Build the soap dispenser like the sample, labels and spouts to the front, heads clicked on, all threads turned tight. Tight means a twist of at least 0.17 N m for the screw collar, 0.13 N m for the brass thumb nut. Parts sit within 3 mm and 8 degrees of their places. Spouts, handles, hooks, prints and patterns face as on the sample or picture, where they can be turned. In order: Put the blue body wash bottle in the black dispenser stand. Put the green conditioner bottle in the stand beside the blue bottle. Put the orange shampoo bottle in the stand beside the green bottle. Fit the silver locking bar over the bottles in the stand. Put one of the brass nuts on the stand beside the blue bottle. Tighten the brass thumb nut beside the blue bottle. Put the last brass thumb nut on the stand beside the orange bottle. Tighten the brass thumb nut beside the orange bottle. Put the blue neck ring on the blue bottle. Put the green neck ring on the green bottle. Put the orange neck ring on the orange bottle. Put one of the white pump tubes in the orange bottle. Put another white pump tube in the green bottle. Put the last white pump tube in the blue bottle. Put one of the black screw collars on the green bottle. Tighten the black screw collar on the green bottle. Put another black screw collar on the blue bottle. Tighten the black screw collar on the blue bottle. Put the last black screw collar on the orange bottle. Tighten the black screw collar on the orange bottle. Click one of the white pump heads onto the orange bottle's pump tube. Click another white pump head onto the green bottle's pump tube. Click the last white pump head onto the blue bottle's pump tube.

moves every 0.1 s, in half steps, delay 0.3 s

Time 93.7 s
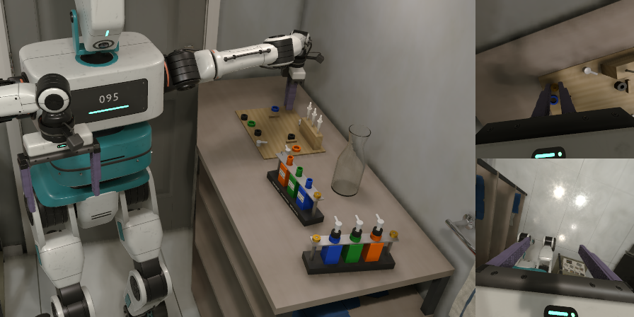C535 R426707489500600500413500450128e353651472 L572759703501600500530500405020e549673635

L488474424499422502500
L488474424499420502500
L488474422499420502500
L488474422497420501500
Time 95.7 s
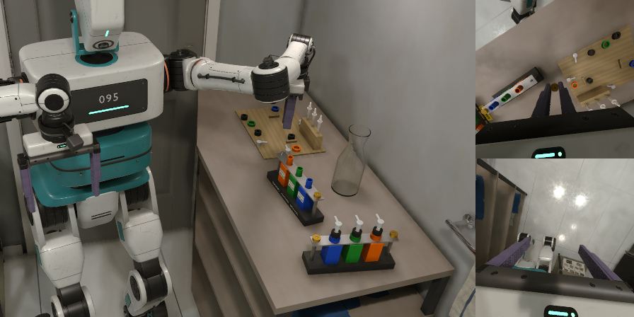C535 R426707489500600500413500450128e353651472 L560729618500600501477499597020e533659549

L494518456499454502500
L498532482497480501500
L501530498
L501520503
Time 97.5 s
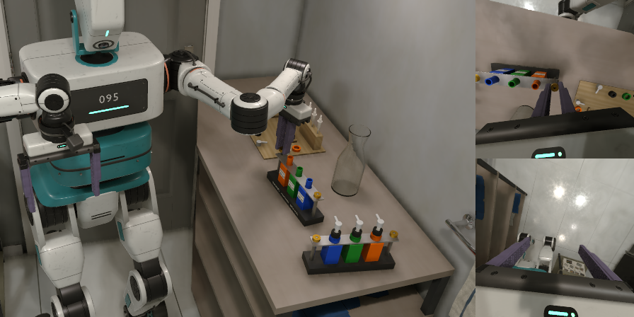C535 R426707489500600500413500450128e353651472 L558744605500600500437500578020e524673538

L500504500500548500500
L500502500500596500500e499488502
L500502500500612500500
L500502500500614500500
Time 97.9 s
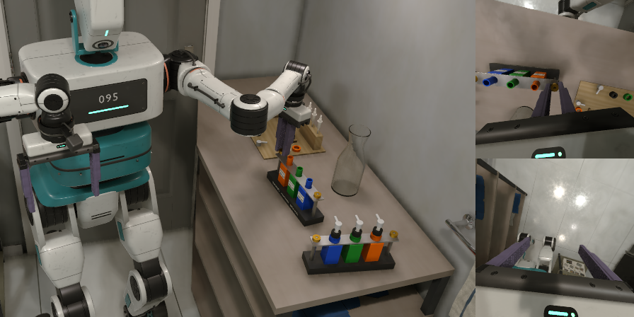C535 R426708489500600500413500450128e353651472 L558744605500600500449500586020e524673538

L500502500500616500500
L500502500500616500500
L500502500500614500500
L500502500500614500500e499480504
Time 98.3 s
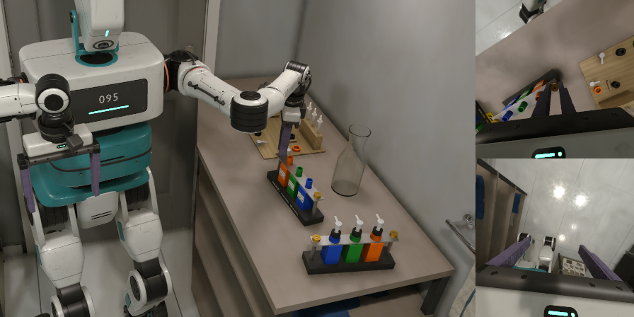C535 R426707489500600500413500450128e353651472 L558744605500600500522500598020e524670539

L500502500500616500500
L500502500500616500500
L500502500500614500500
L500502500500614500500
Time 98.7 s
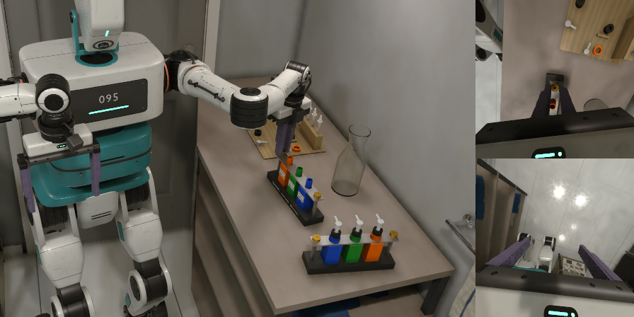C535 R426708489500600500413500450128e353651472 L558744605500600500589500546020e524666539

L500502500500616500500
L500502500500616500500
L500502500500614500500
L500502500500614500500
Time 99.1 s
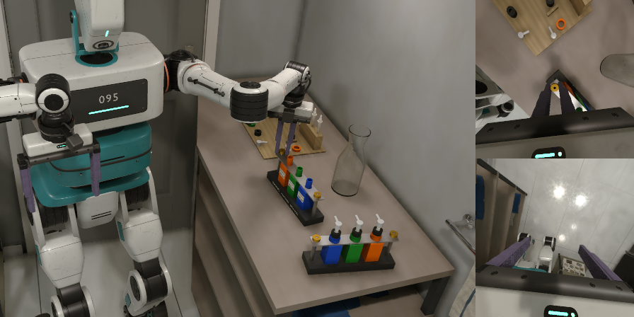C535 R426707489500600500413500450128e353651472 L558744605500600501593500462020e523663539

L500502500500616500500e499474508
L500502500500616500500
L500502500500614500500
L500502500500614500500
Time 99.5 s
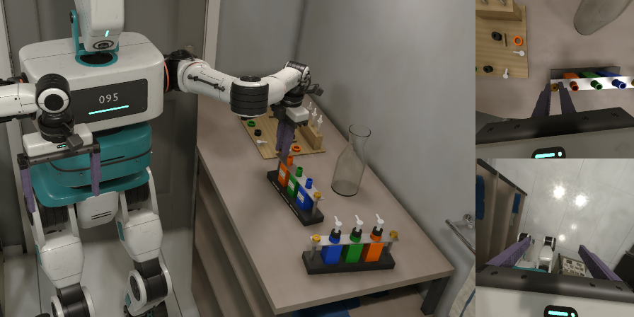C535 R426707489500600500413500450128e353651472 L558744605500600500530500405020e523659541

L500502500500614500500
L500502500500614500500
L500502500500614500500
L500502500500610500500
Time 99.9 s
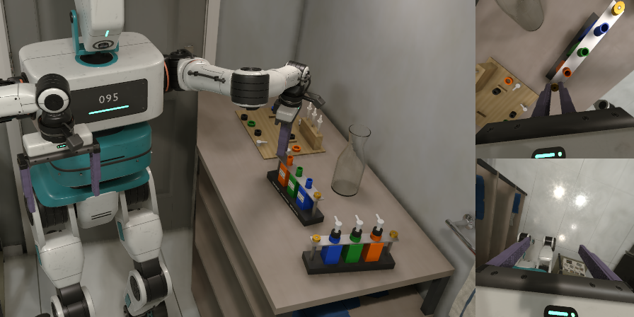C535 R426707489500600500413500450128e353651472 L558744605500600500446500416020e523654542

L500502500500590500500
L500502500500566500510
L500502500500536500507
hold
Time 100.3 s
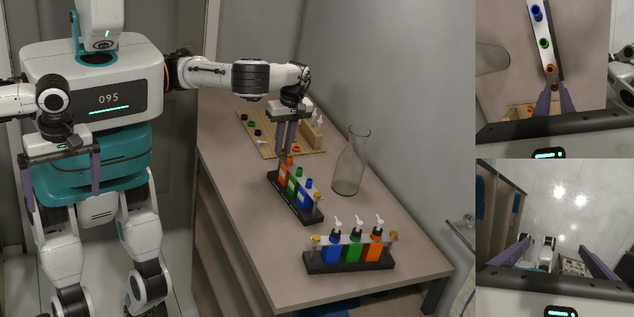C535 R426707489500600500413500450128e353651472 L558744605500600500401500489020e523650545

hold
hold
hold
L500500500500492500500
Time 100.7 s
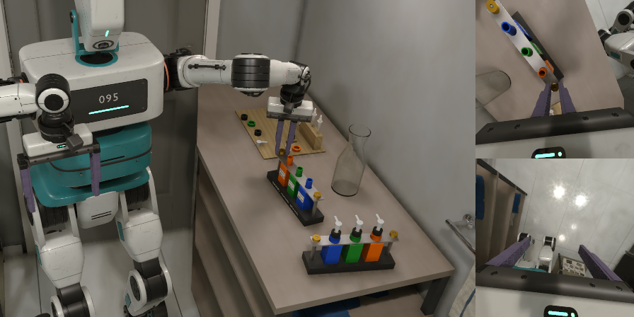C535 R426707489500600500413500450128e353651472 L558744605500600500400500505027e523649545

L500500500500456500500
L500500500500416500500
L500500500500396500500
L500500500500392500500
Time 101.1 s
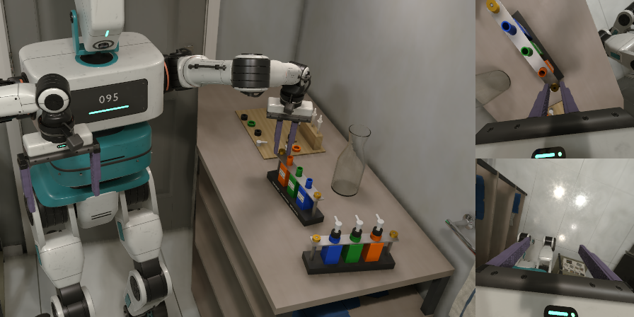C535 R426707489500600500413500450128e353651472 L558744605500600500400500490027e523650545

L500500500500394500500
L500500500500394500500
L500500500500394500500
L500500500500394500500
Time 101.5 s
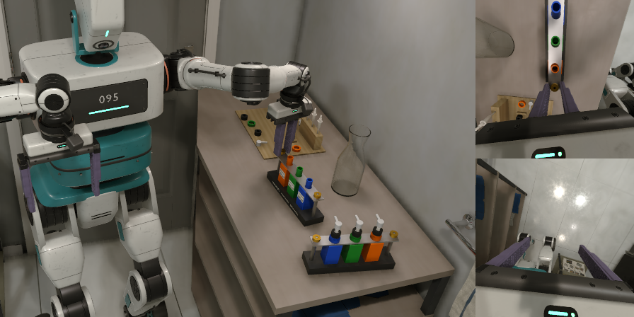C535 R426707489500600500413500450128e353651472 L558744605500600500438500421027e523655542

L501500498500394500500
L500500500500392500500
L500500500500392500500
L500500500500394500500e501510498
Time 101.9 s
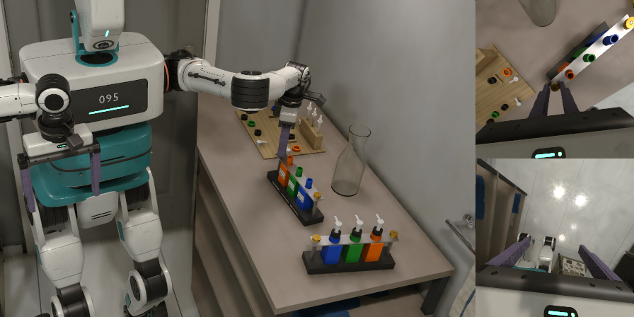C535 R426707489500600500413500450128e353651472 L558744605500600500515500401027e523660541

L500500500500394500500
L500500500500394500500
L500500500500394500500
L500500500500394500500
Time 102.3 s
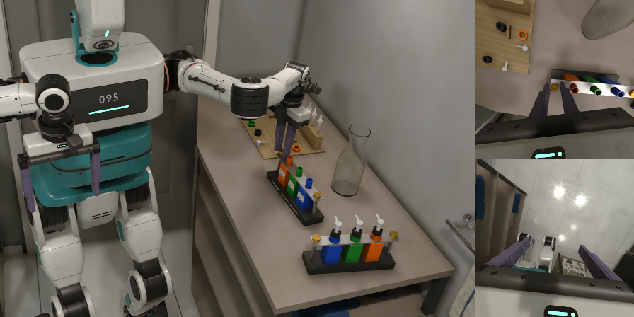C535 R426708489500600500413500450128e353652472 L558744605500600500576500435027e524663540

L500500500500394500500
L500500500500392500500
L500500500500392500500
L500500500500394500500
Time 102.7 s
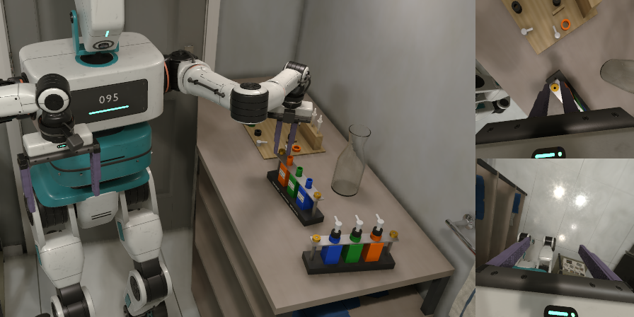C535 R426707489500600500413500450128e353652472 L558744605500600500598500522027e524667539

L500500500500394500500
L500500500500398500500
L500500500498416499500
L500500500498440499486
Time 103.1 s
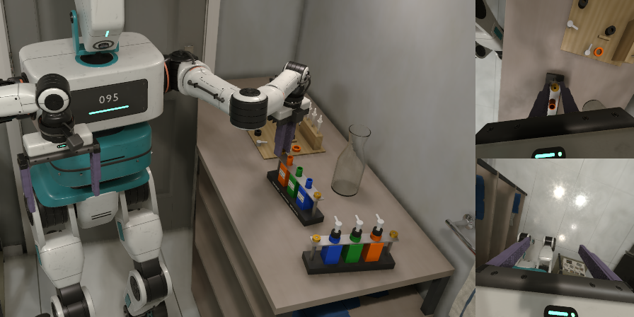C535 R426707489500600500413500450128e353652472 L558744605500600501551499586027e524670538

L500500500500468500500
hold
hold
hold
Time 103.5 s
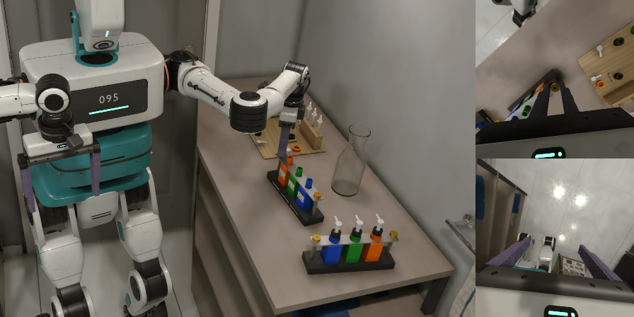C535 R426707489500600500413500450128e353652472 L558744605500600500506500600021e524671538

hold
L500500500500546500490e503488505
L500500500500590500500
L501500498500604500500
L501500498500606500500
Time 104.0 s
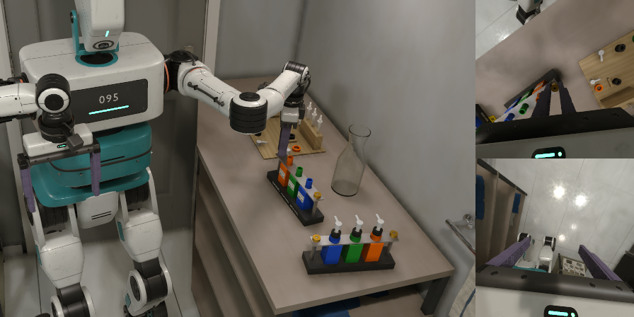C535 R426707489500600500413500450128e353651472 L558744605500600500510500599020e524670538

L501502498500608500500
L501502498500608500500
L501502498500606500500e501486504
L501502498500606500500
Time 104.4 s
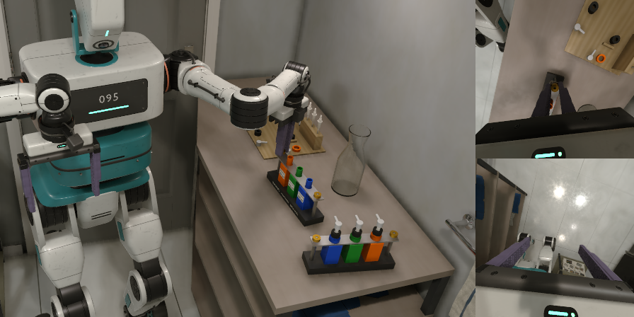C535 R426707489500600500413500450128e353651472 L558744605500600500578500562020e524668539

L501502498500608500500
L501502498500608500500
L501502498500606500500
L499502497500606500500e495476503
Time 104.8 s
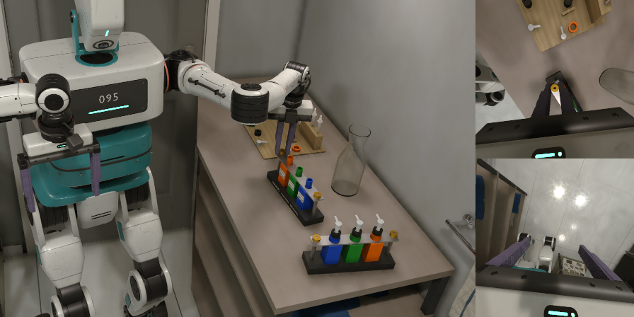C535 R426707489500600500413500450128e353651472 L558744605500600500599500485020e524665539

L499502497500606500500
L498502499500606500500
L498502499500608500500
L498502499500608500500
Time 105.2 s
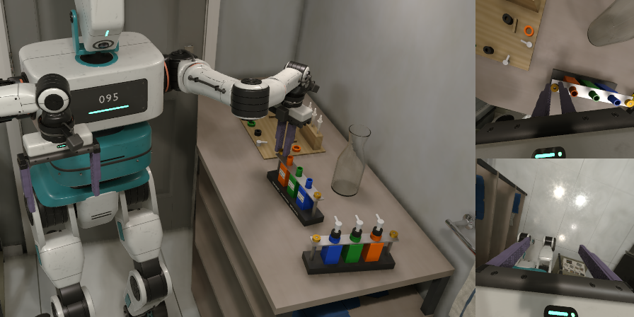C535 R426707489500600500413500450128e353652472 L558744605500600500556500417020e524661540

L498502499500606500500
L498502499500606500500
L498502499500606500500
L498502499500606500500
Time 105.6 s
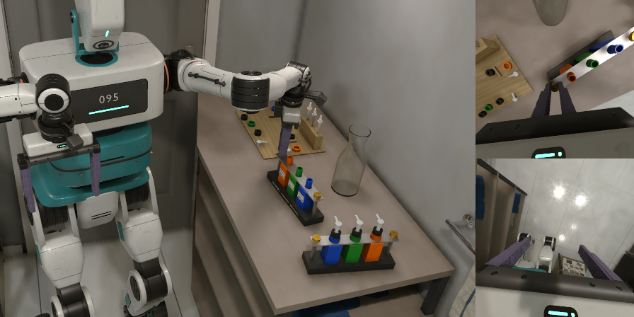C535 R426707489500600500413500450128e353651472 L558744605500600500468500405020e523657542

L500502500500606500500
L500502500500602500500
L500502500498584499500
L500502500498560499510
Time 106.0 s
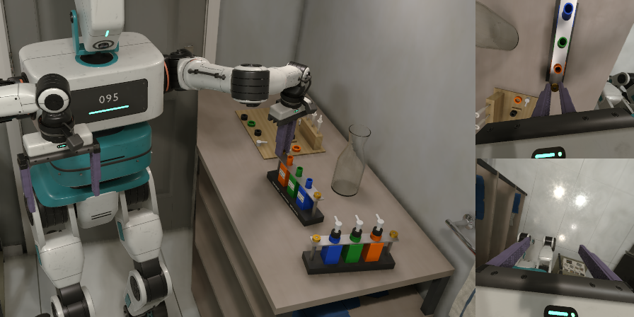C535 R426707489500600500413500450128e353651472 L558744605500600500414500449020e523652543

L500502500500532500507
L500502500500510500500
hold
L500500500500492500500
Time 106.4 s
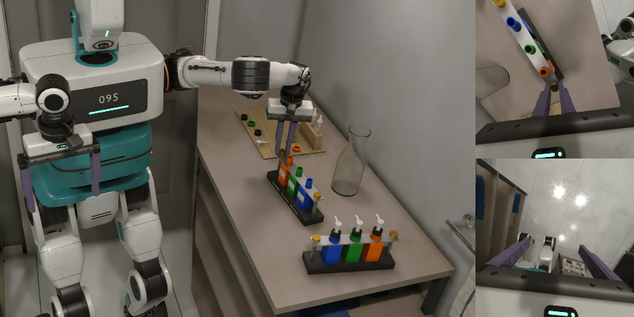C535 R426707489500600500413500450128e353651472 L558744605500600500400500503020e523649545

L500498500500454500500
L502498501500412500500
L502500501500394500500
L500500500500392500500
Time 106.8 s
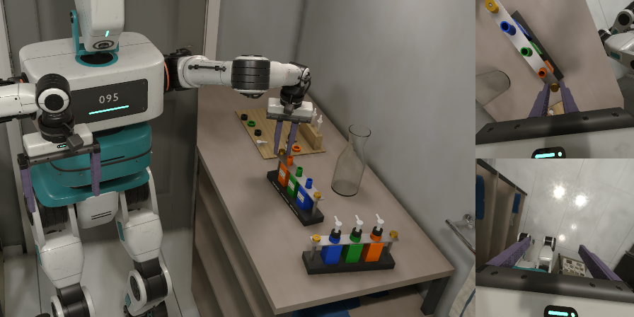C535 R426707489500600500413500450128e353651472 L558744605500600500400500490027e523650544

L498500499500390500500
L500500500501390498500
L502500501501392498500
L500500500500392500500
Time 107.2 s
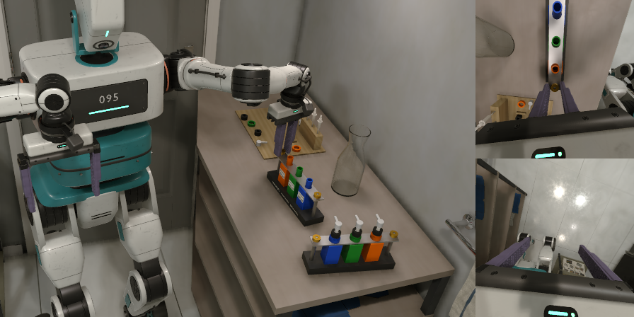C535 R426707489500600500413500450128e353651472 L558744605500600500440500420027e523656542

L500500500500390500500
L500502500500390500500
L500500500500392500500
L500500500498392499500
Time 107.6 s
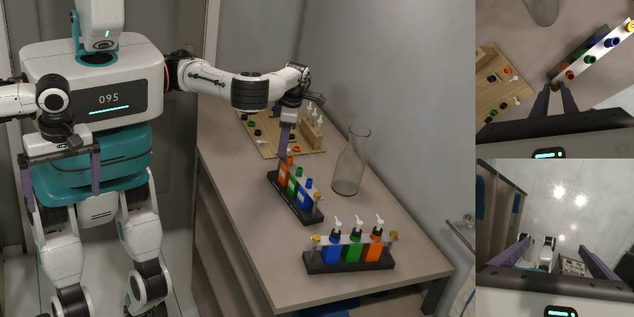C535 R426707489500600500413500450128e353651472 L558744605500600500519500402027e523661540

L500500500500392500500e501508498
L500500500500390500500
L500500500500390500500
L500500500500392500500
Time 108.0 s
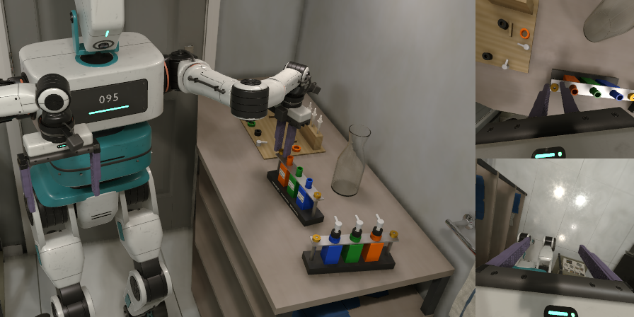C535 R426707489500600500413500450128e353651472 L558745605500600500586500448027e524664540

L500500500500392500500
L500500500500390500500
L500500500500390500500
L500500500500392500500
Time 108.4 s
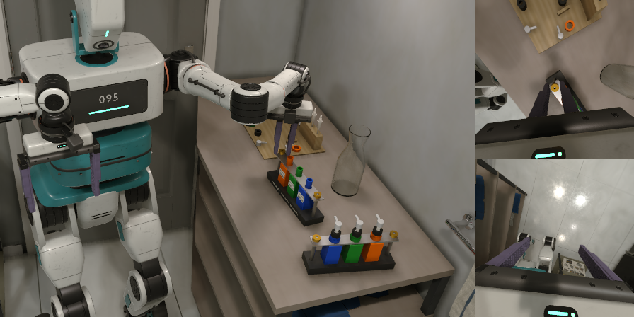C535 R426707489500600500413500450128e353651472 L558744605500600500596500529027e524667539

L500500500500392500500
L500500500498392499500
L500500500498390499500
L500502500499394502500
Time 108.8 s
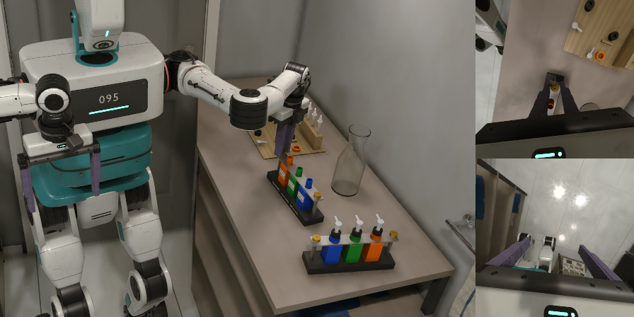C535 R426707489500600500413500450128e353651472 L558744605500600501552499586027e524670538

L500502500499414502500
L500500500500438500486
L500500500500468500500
hold
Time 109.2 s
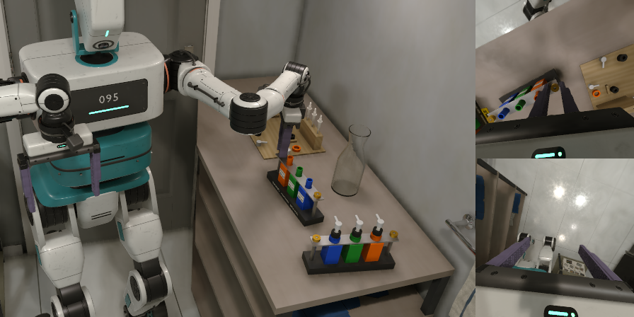C535 R426707489500600500413500450128e353651472 L558745605500600500474500597027e524672538

L500500500
L500500500500500500500
hold
hold
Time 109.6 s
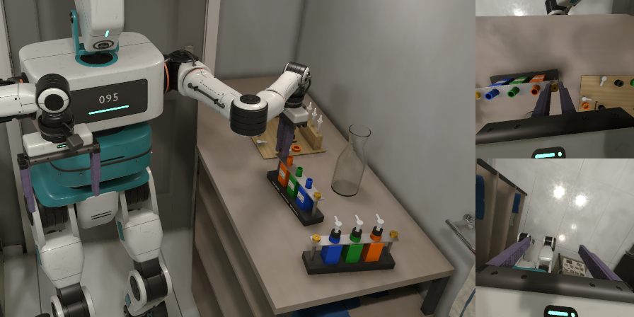C535 R426707489500600500413500450128e353651472 L558745605500600500455500589019e524673538

L500500500500500500490
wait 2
L500500500500546500500e498488499
L500500500500594500500
L500500500500608500500
L500500500500608500500
L500500500500608500500
L500500500500610500500
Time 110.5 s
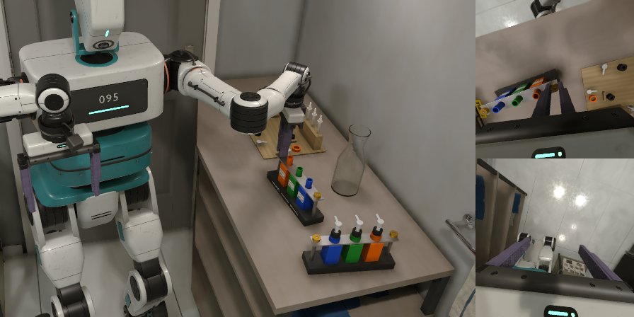C535 R426707489500600500413500450128e353651472 L558745605500600500498500600019e524671538

L500500500500610500500
L500500500500608500500
L500500500500608500500
L500500500500610500500
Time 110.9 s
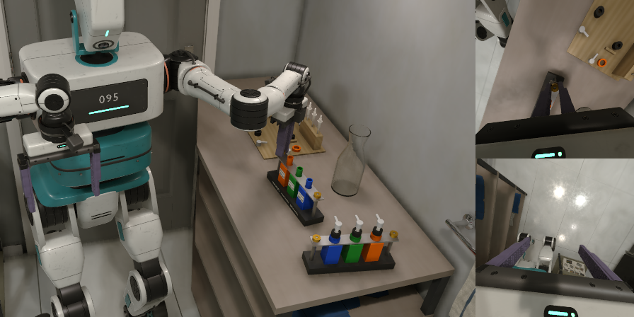C535 R426707489500600500413500450128e353651472 L558745605500600500573500568019e524669539

L500500500500610500500e499480504
L500500500500608500500
L500500500500608500500
L500500500500610500500
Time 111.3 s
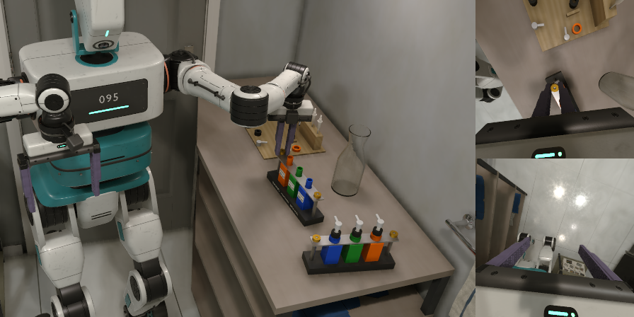C535 R426708489500600500413500450128e353652472 L558745605500600500598500481019e524665539

L500500500500610500500
L500500500500610500500
L500500500500608500500
L500500500500608500500
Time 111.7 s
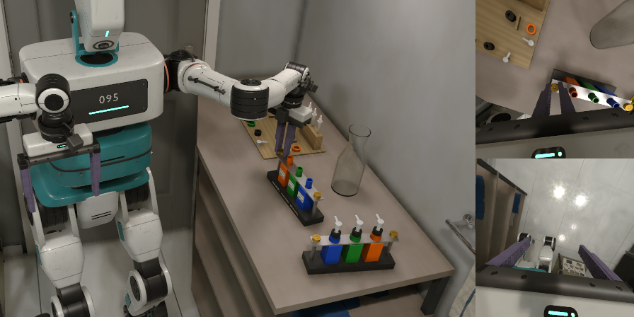C535 R426707489500600500413500450128e353652472 L558745605500600500560500420019e524662540

L500500500500610500500
L500500500500610500500e499474508
L500500500500608500500
L500500500500608500500
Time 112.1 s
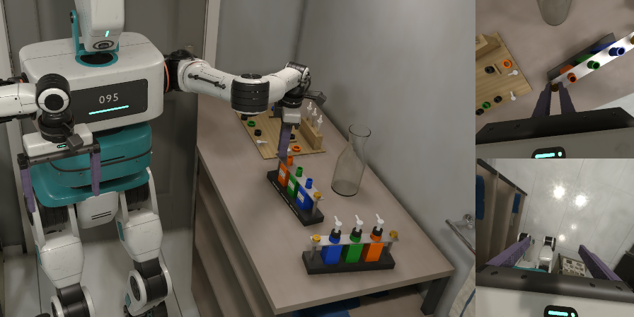C535 R426707489500600500413500450128e353652472 L558745605500600500481500402019e524658541

L500500500500610500500
L500500500500606500500
L500500500500586500500
L500500500500562500510
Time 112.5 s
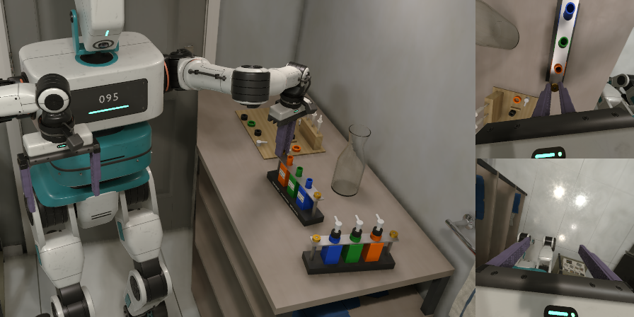C535 R426708489500600500413500450128e353651472 L558745605500600500409500458019e523653543

L500500500500532500508
hold
hold
L500500500500492500500
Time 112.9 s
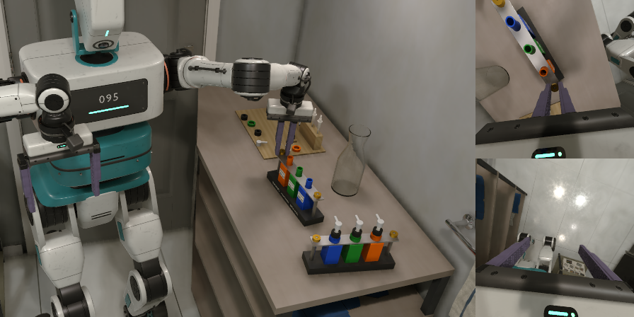C535 R426707489500600500413500450128e353651472 L558745605500600500400500504019e523650544

L500500500500454500500
L500500500500412500500
L500500500500394500500
L500500500500392500500
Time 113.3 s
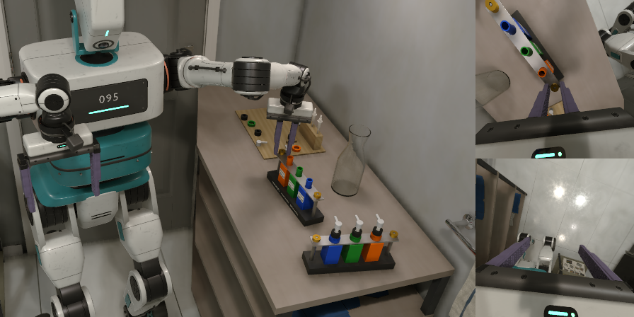C535 R426707489500600500413500450128e353651472 L558745605500600500400500498027e523651544

L500500500500392500500
L500500500500392500500
L500500500500390500500
L501500498500390500500
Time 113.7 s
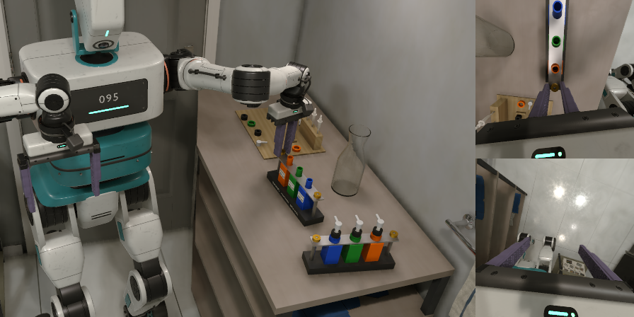C535 R426707489500600500413500450128e353651472 L558745605500600500440500420027e524656542

L500500500500392500500
L500500500500392500500
L500500500500390500500
L500500500500390500500
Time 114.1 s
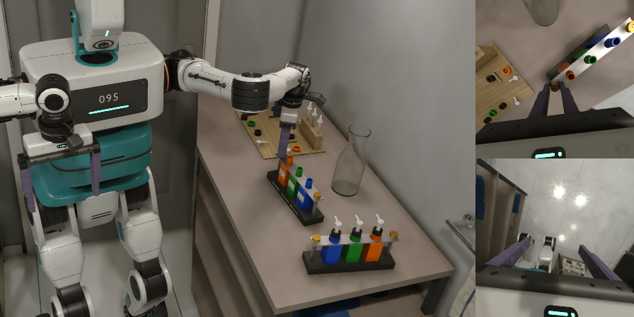C535 R426707489500600500413500450128e353651472 L558745605500600500519500402027e524661540

L500500500500392500500
L500500500500392500500
L500500500500390500500
L500500500500390500500
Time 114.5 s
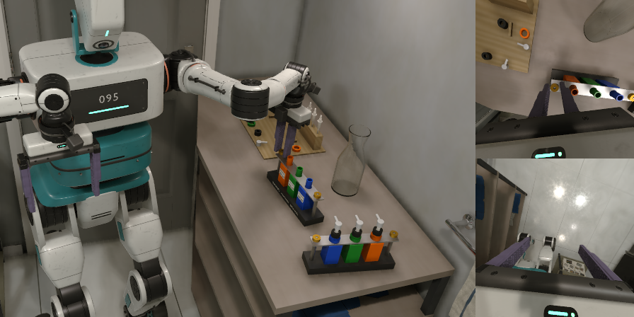C535 R426707489500600500413500450128e353651472 L558745605500600500586500448027e524665539

L500500500500392500500
L500500500500392500500e500506500
L500502500499392502500
L500500500499390502500
